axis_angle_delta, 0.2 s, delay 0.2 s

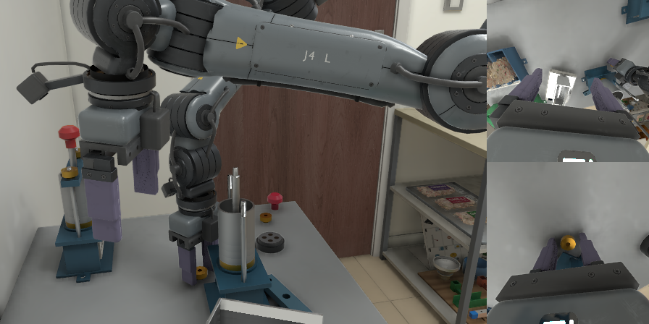R 518 -113 17, 0 0 -100, -78 -63 0, 44. L 618 120 268, 4 -9 -99, -40 -91 7, 94. Camera 588 614 496, -19 -92 -35, -98 21 -1

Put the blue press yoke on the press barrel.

right position: 0.0 0.0 -0.1; rotation: 0.03 -0.94 -0.33 0.1; gripper: 1.8
left position: 0.0 0.0 0.0
